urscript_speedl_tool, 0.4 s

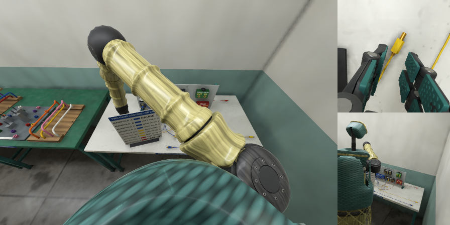R -350 806 549, -7 100 0, -7 0 100, 30. Base. Head -34 49. Camera 871, 0 76 65, 100 0 0

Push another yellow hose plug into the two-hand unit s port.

speedl(in_tool([-0.013, 0.001, 0.084, 0.00, 0.00, 0.00]), a=5)
rq_move(186)
set_base([0.000, 0.000, 0.000])
set_head([0.00, 0.00])
